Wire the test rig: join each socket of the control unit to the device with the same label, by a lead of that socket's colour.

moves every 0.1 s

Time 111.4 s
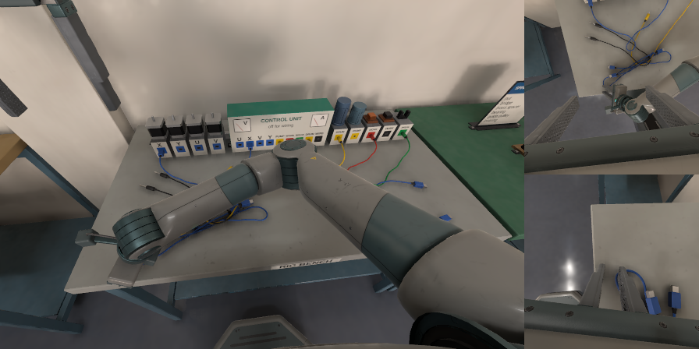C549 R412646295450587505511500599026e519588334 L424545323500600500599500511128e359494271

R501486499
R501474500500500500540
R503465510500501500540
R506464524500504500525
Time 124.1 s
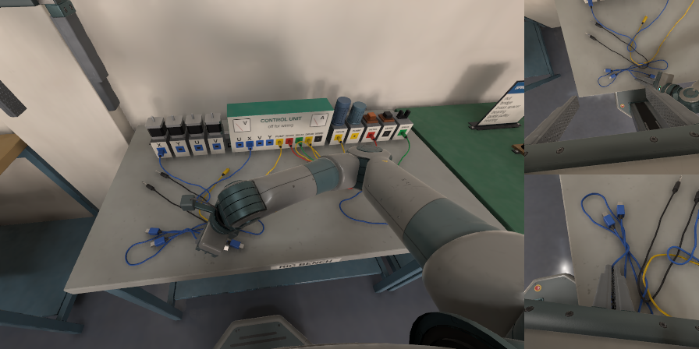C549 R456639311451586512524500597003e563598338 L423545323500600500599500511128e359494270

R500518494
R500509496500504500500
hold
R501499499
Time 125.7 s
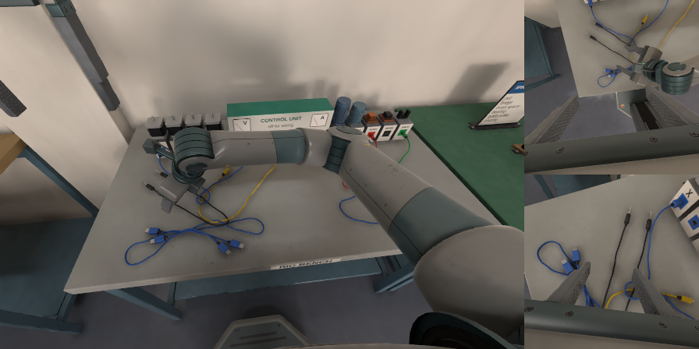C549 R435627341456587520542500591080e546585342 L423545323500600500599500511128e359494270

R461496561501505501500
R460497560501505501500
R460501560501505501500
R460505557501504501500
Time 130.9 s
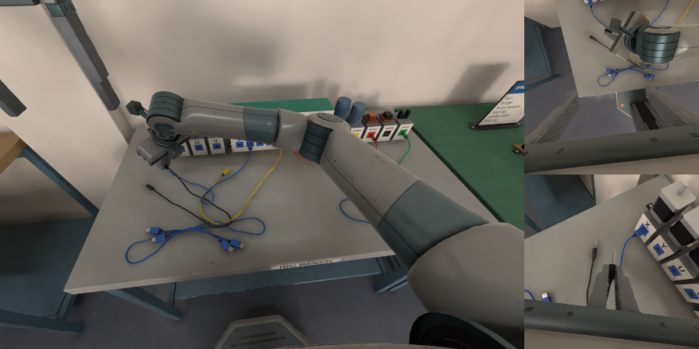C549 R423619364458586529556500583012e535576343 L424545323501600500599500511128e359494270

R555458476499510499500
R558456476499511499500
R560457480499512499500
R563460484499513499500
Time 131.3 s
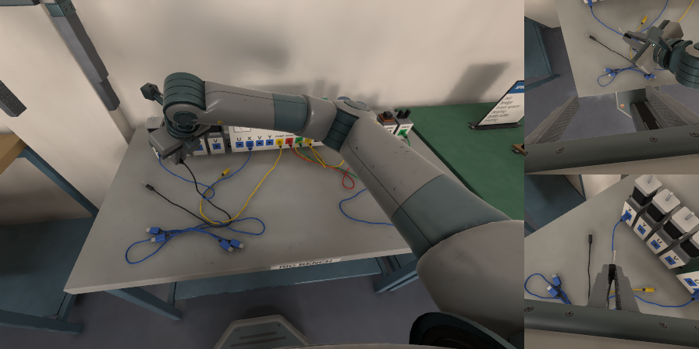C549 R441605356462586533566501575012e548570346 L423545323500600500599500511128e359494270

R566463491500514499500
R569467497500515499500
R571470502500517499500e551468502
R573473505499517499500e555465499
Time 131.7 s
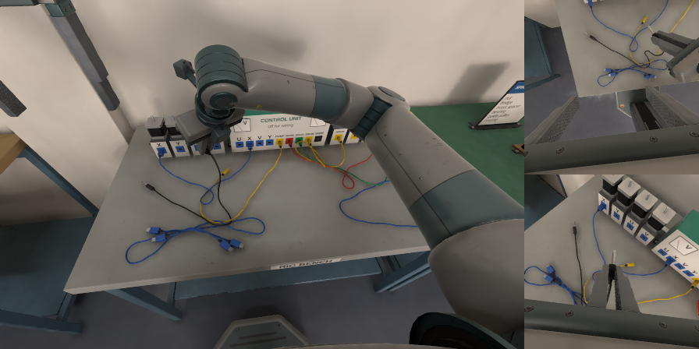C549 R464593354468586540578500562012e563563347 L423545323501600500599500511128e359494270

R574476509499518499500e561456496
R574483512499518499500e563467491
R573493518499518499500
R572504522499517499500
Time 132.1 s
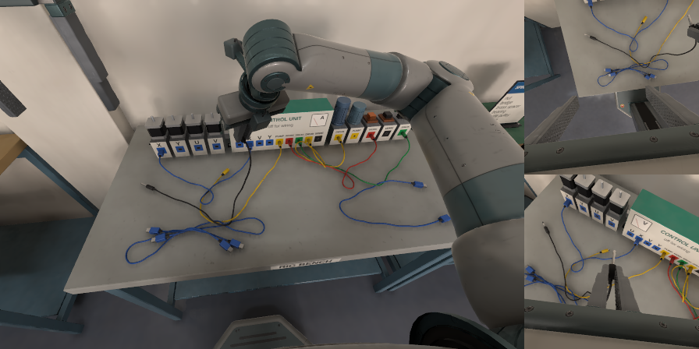C549 R485587358476586544588500547012e584551345 L423545323501600500599500511128e358494270

R569515527500516499500
R567522530500515500500
R565526531500515500500
R564528531500515500500
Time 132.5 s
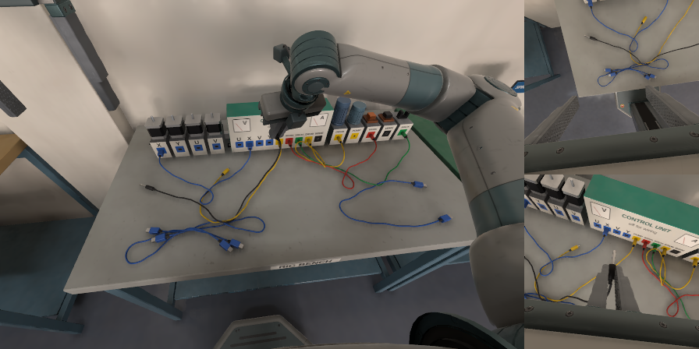C549 R508592367485587547595501530012e603557338 L423545323500600500599500511128e358494270

R562530530500513499500e544517475
R560532531501512499500e542516474
R557535531501509499500
R555538532501507500500
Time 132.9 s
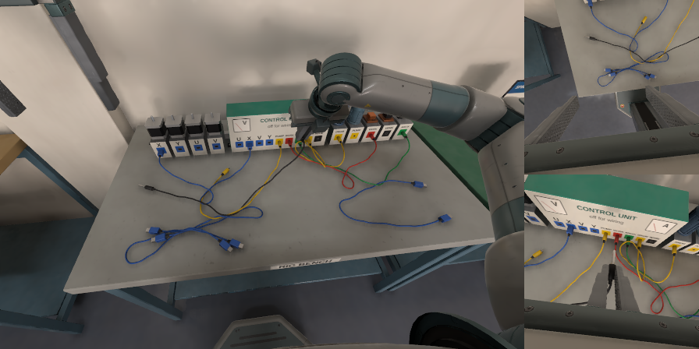C549 R531604379493587549599500514012e617562329 L423545323500600500599500511128e358494270

R552542531e531526472
R550545532
R547546531
R544545531
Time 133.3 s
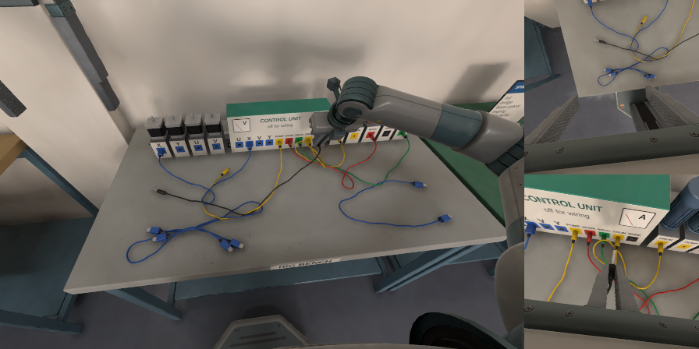C549 R548620390495587549599500510012e628571319 L423545323500600500599500511128e358494270

R535542529
R524537528
R512531524
R503524520
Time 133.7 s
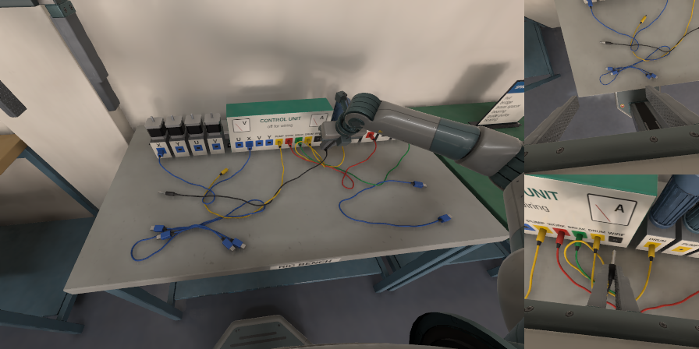C549 R558634400495587549599500510012e630576316 L423545323500600500599500511128e358494270

R499515512
hold
R499500501500500500500
L500499498
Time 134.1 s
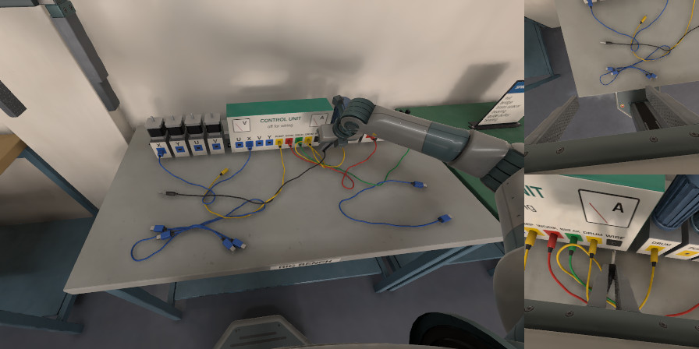C549 R558638403495587550599500510012e628578316 L423545323500600500599500511128e358494270

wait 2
R500499499
hold
R499499499
hold
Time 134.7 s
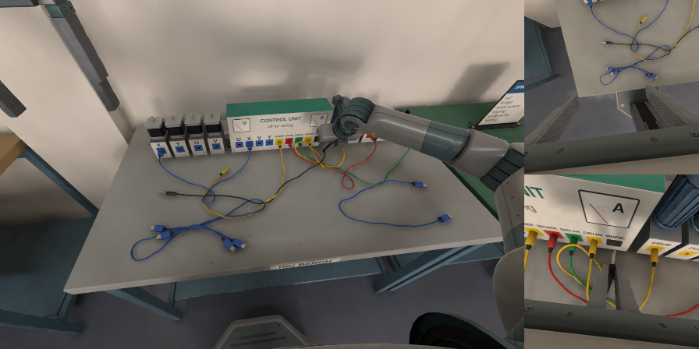C549 R558638403495587549599500510012e628578317 L423545323500600500599500511128e358494270

hold
R498499500501499500500
R497499502502499500500
R497500506502499500500
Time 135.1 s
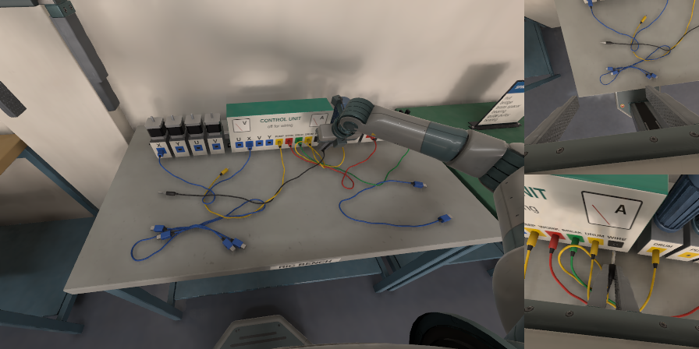C549 R557638404494586550599500511012e628578317 L423545323500600500599500511128e358494270

R498500509
R499499510
R499498510
R499498510
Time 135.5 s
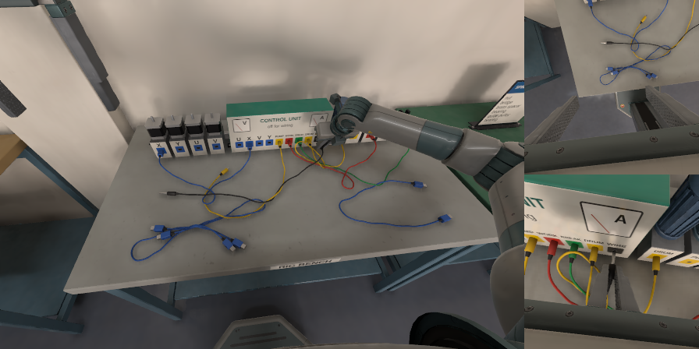C549 R557638407494586551599500511012e626578318 L423545323500600500599500511128e358494270

R499498512e492497508
R498498514
R498498515
R497498515
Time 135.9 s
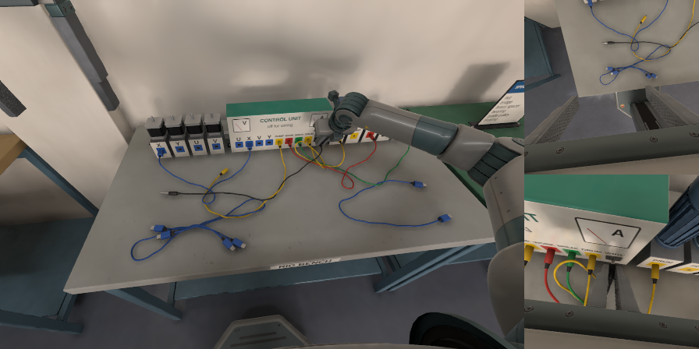C549 R557638412494586550599500511012e624577321 L423545323500600500599500511128e358494270

R497498516
R497498519
R497498520
R498498515
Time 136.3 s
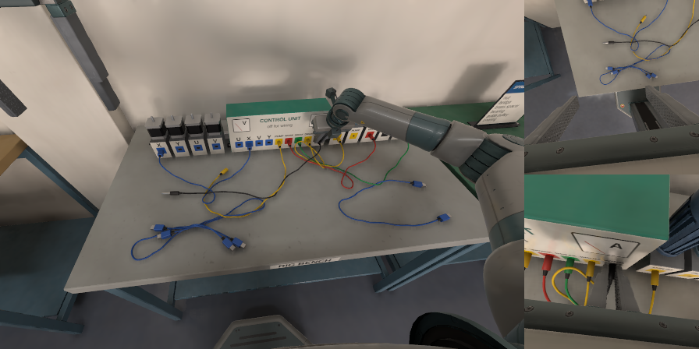C548 R556638416495587548599500511012e621577324 L423545323500600500599500511128e358494271

R498498512
R499498505
R500499498
R500499496
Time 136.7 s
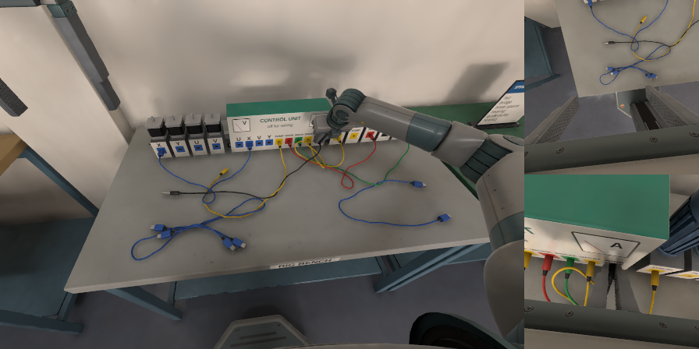C549 R556638415495587549599500511012e621578323 L423545324500600500599500511128e358494271

hold
hold
hold
hold
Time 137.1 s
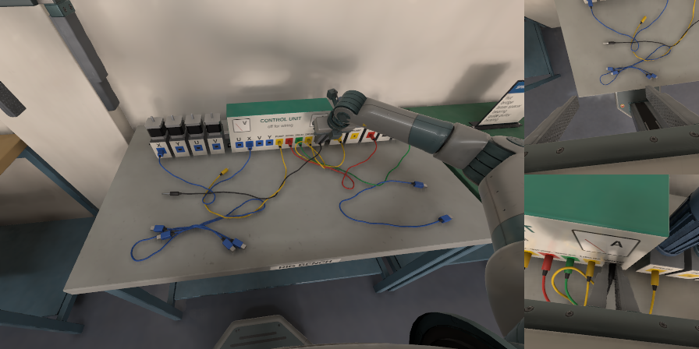C549 R557638414495586550599500511012e622578322 L423545323500600500599500511128e358494270

hold
R499498498501499501510
hold
hold
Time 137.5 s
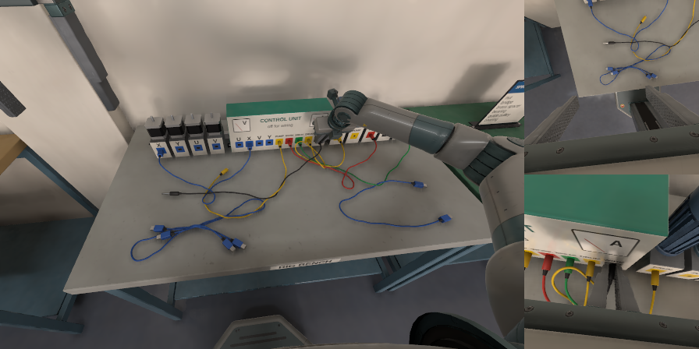C549 R557638414494586550599500511012e622578321 L423545323500600500599500511128e358494270

R499498497501500500500
hold
hold
R501493495
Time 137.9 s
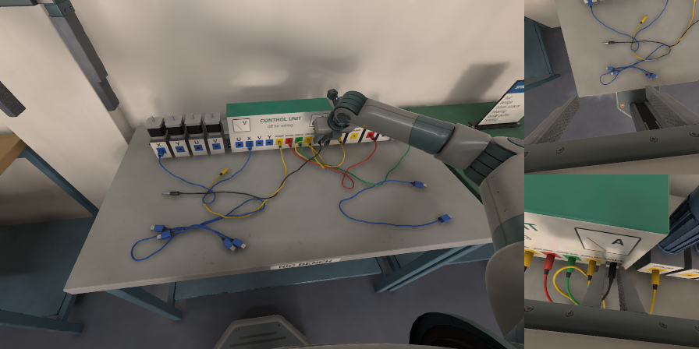C549 R556638414494586551599500511022e623578322 L423545323500600500599500511128e358494270

R501483490
R494474482499497500500
R479470474499493500500
R462476470499487500500
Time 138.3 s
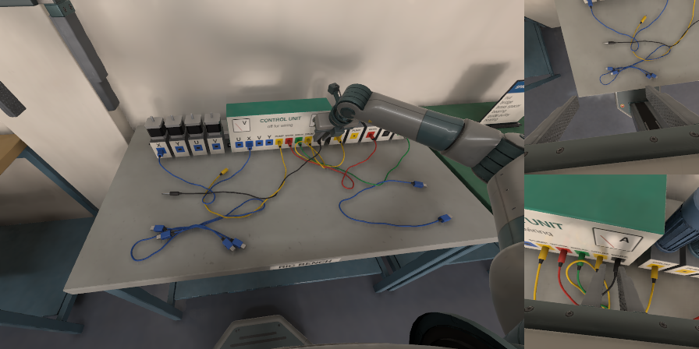C549 R552630408492586550599500516022e624575321 L423545323500600500599500511128e358494270

R446486469499483500500e488495511
R435494471499480499500
R429498472499478500500
R428500472500477500500
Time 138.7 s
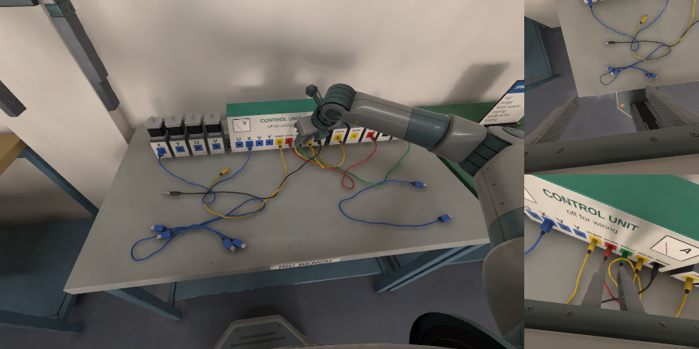C549 R531628399481587546592500538022e619574325 L423545323500600500599500511128e358494270

R429500471500477500500
R429500470500478500500e466504520
R430499470500478500500e464503520
R430499471500478500500e461502520
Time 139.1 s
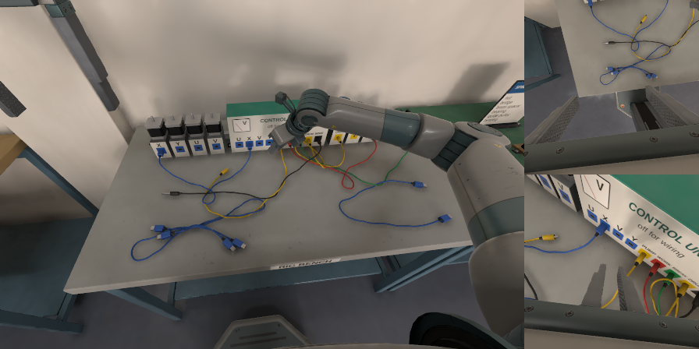C549 R510628390471587541581499558022e608576332 L423545323500600500599500511128e358494270

R429499471500477501500e459503519
R429500471500477501500
R430500470500478501500
R431499470500478500500
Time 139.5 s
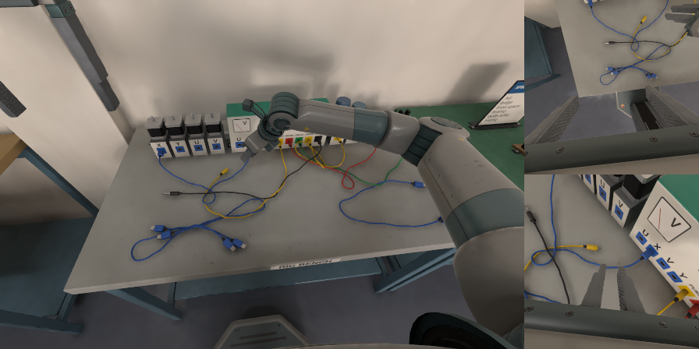C549 R483628380460586531560499580022e594577338 L423545323500600500599500511128e358494270

R431499470500478500500
R431499471500477500500
R431500470500477500500
R431499470500478500500
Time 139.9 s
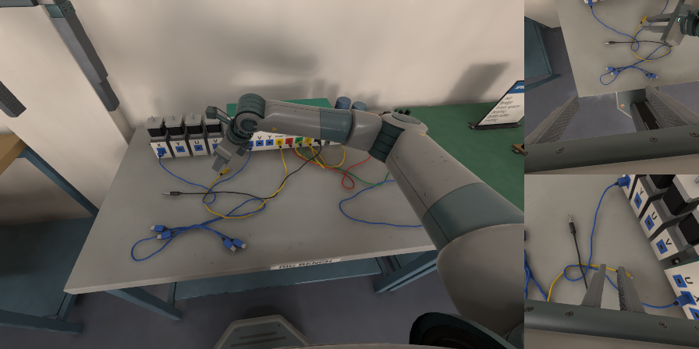C549 R459629370454587519537499593022e576578343 L423545323500600500599500511128e358494270

R431499470500478501500
R431501470500478501500e440499503
R433505470500478501500
R440508473500481500540
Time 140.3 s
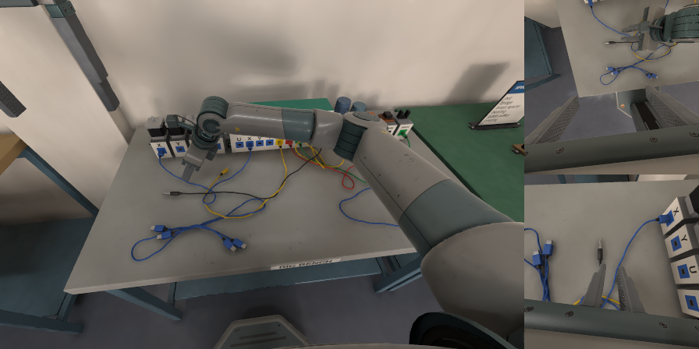C549 R435630361451587506512500599023e555577345 L423545323500600500599500511128e359494270

R452511477500485500540
R468509484500491501540
R484505491500495501517
hold
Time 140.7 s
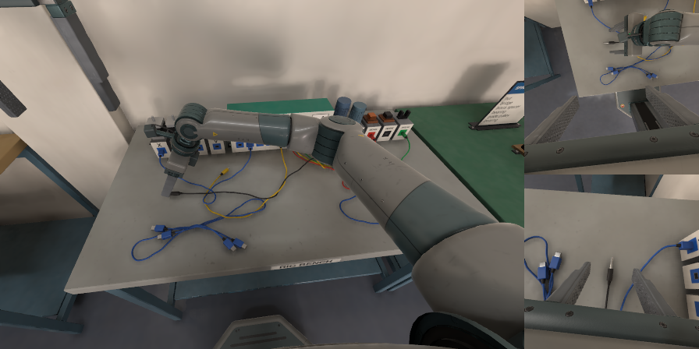C549 R425633356450587500501500600080e542579343 L423545323500600500599500511128e359494270

hold
hold
hold
hold
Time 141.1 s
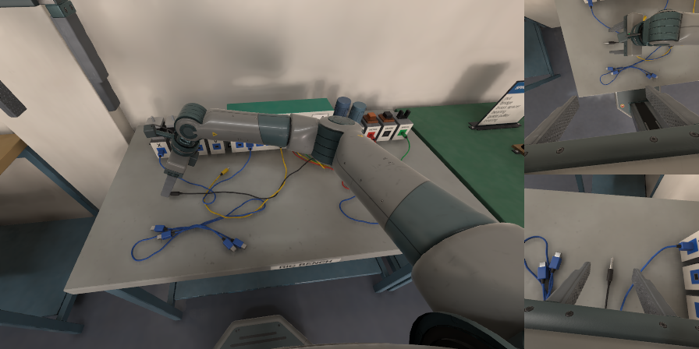C549 R424633356450587500500500600080e542579343 L423545323500600500599500511128e359494270

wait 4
R502499499
R503499499
hold
hold
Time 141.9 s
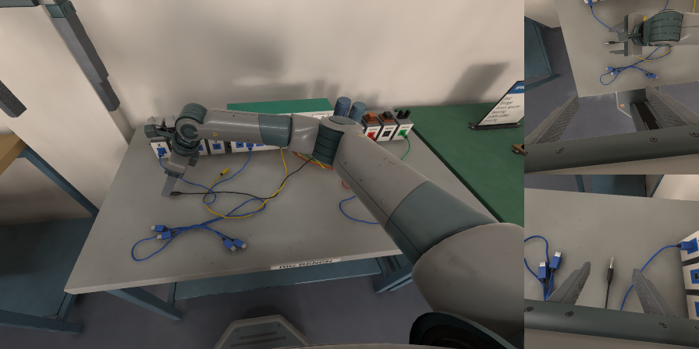C549 R424633356450587500500500600080e542579343 L423545323500600500599500511128e359494270

hold
hold
R501508499500500500460
R501517500500500500460
R501525500500500500460
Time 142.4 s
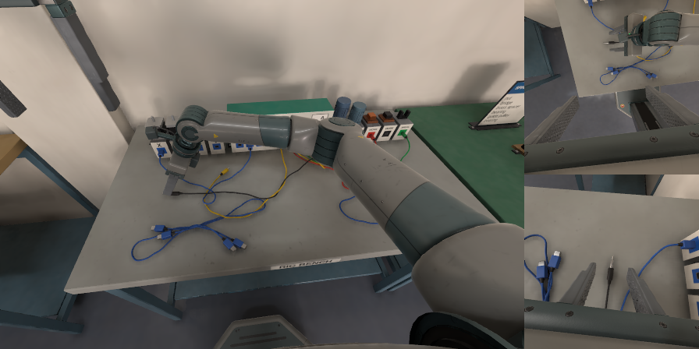C549 R425635356450587500500500600044e542580343 L423545323500600500599500511128e359494270

R501527500501500500484
R501525499
R501521499
R501514499
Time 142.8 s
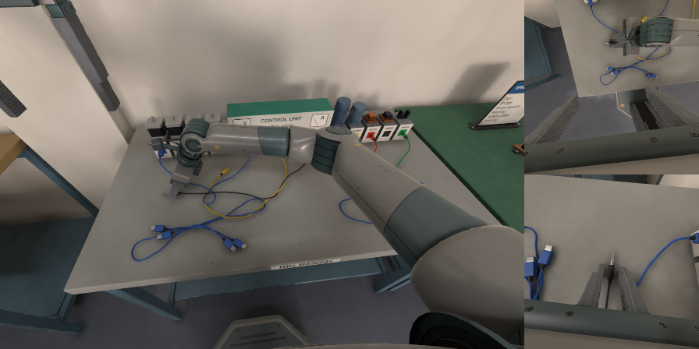C549 R424643356450587500500500600028e542585341 L423545323500600500599500511128e359494270

R501506499500500501472
hold
hold
hold
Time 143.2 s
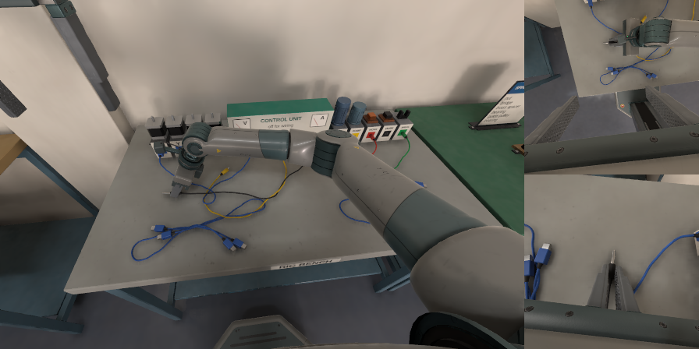C549 R424646356450586500500500600013e542587341 L423545323500600500599500511128e359494270

R501497499
R501486499
R502472499
R510457500500503500500
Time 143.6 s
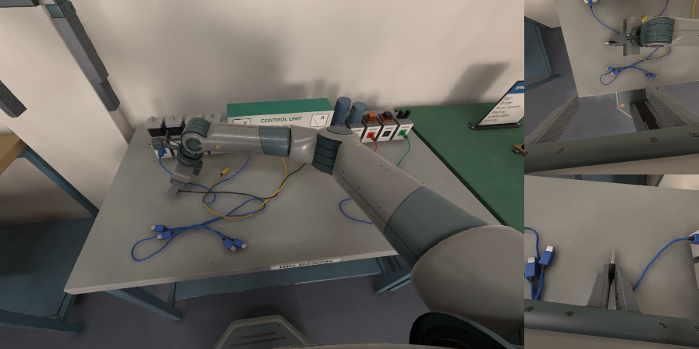C549 R425641356450586501500500600013e543585342 L423545323500600500599500511128e359494270

R520449501500506500500
R536449502500512500500
R550454503500516500500
R560460504500519500500
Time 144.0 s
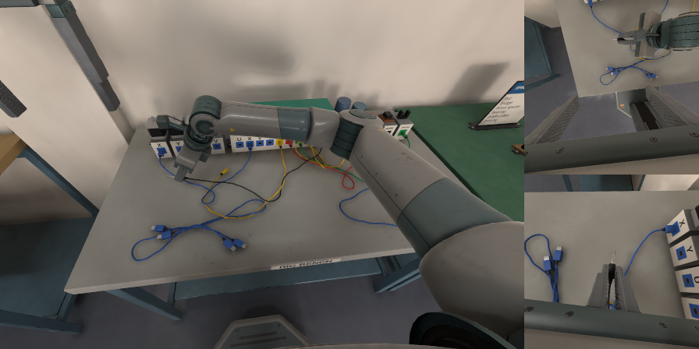C549 R434626357450586507512499599013e553576345 L423545323501600500599500511128e359494270

R565463504499521500500
R566465505499522499500
R566466505499522499500
R567468506499521499500
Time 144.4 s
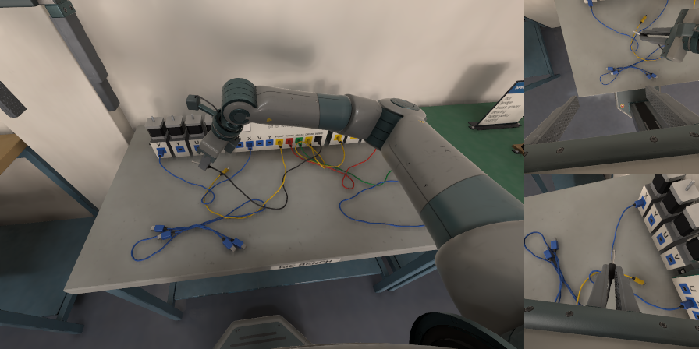C549 R459613359454586520539500592013e571570346 L423545323501600500599500511128e358494270

R569470506500521500500e554482492
R571477508500520500500e555483489
R572483511500519500500
R573492514499518499500
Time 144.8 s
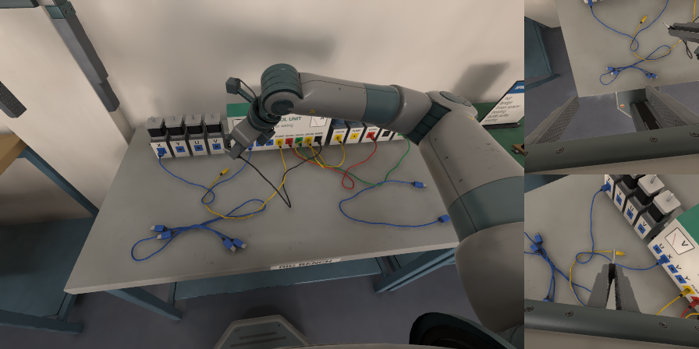C549 R482605362459586530559500580013e590564342 L423545323500600500599500511128e358494270

R574498516499517499500
R573502516499516500500
R573504516500516500500
R573504516500516500500e554499468
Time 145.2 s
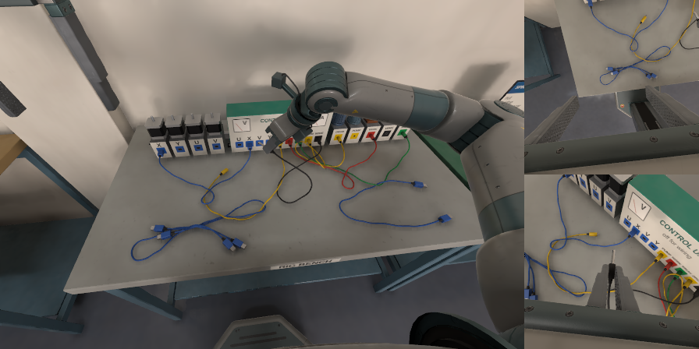C549 R507606368466586537574501568013e610565333 L423545323500600500599500511128e358494270

R573504517500516499500e551496467
R573503517500515499500
R572504517500515499500
R572504516500515500500
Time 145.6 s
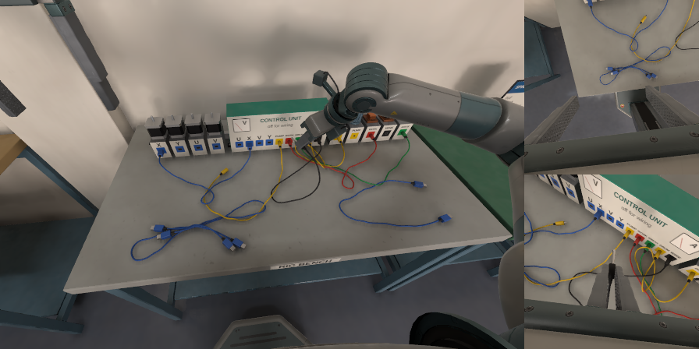C549 R531607374473587542585500553013e627563321 L423545323500600500599500511128e358494270

R572504517500516500500
R572505517500515500500e537497461
R572507518501513499500e533496462
R570510519501511499500e529496464
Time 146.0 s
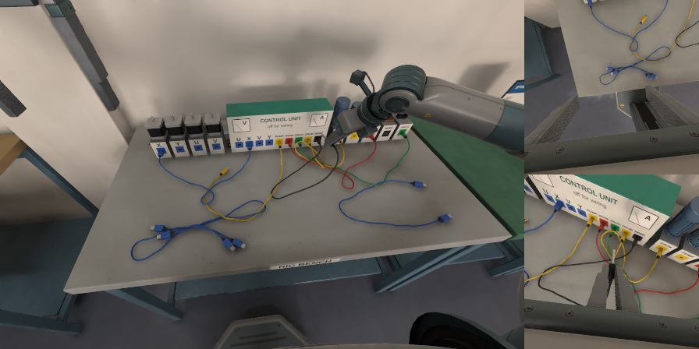C549 R556610380480587546592500538013e640563307 L423545323500600500599500511128e358494270

R570513520500510499500e525499466
R568516521500509500500e521499469
R568517522500508500500
R567518522501507500500
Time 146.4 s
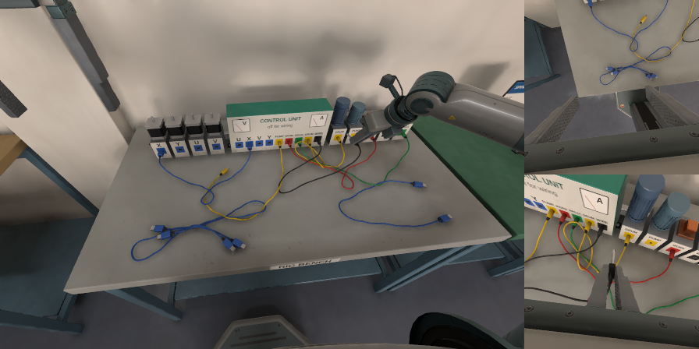C549 R579616387485587548596501529013e648562296 L423546323500600500599500511128e358494270

R567518522501507499500
R567518523501507499500
R567518523500507499500
R566518523500507500500
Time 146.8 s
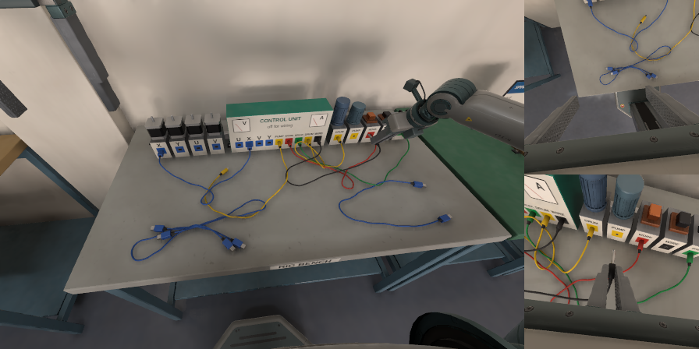C549 R599621394489587549598500522013e652563289 L423545323500600500599500511128e358494270

R567518522501507500500
R566517522501507500500
R561517521501507499500e499502501
R542511514
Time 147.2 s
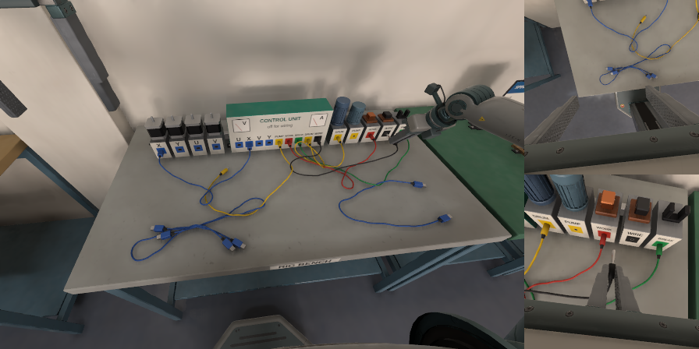C549 R622628402492587549599501514013e653564287 L423545323500600500599500511128e358494270

R521505507
hold
hold
hold
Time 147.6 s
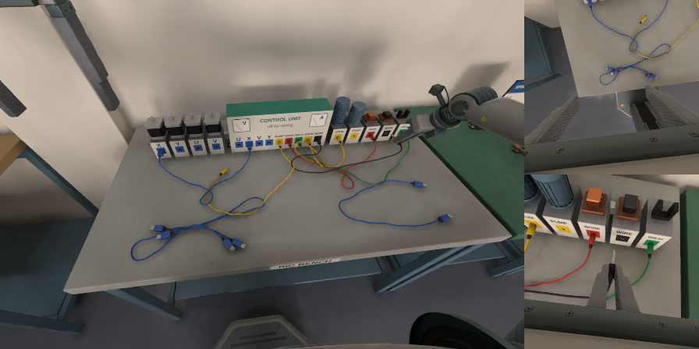C549 R628630404494586550599500512013e652564288 L423545323500600500599500511128e358494270

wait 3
R498498499
R497498499
hold
hold
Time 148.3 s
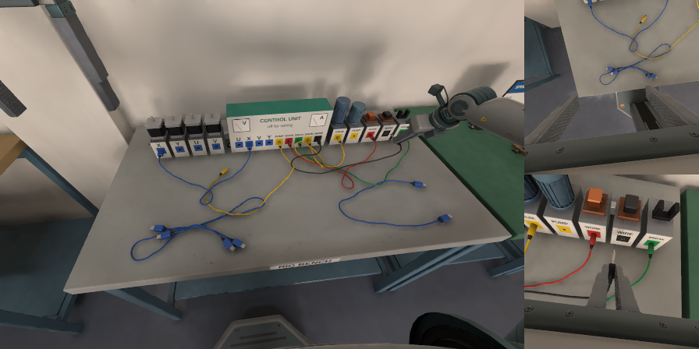C549 R627630404494586550599500512013e652564288 L423545323500600500599500511128e358494270

hold
R507507508500501500500
R514516516500502500500
R513522521
